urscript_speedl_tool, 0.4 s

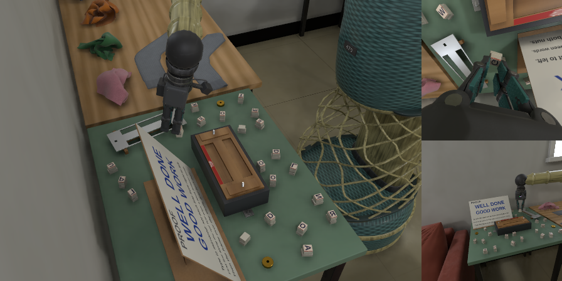R -119 705 782, -21 98 1, -13 -2 -99, 19. Camera 822, -2 70 71, 100 2 0

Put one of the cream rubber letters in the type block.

speedl(in_tool([0.165, -0.034, -0.069, 0.36, -0.04, 1.27]), a=5)
rq_move(254)
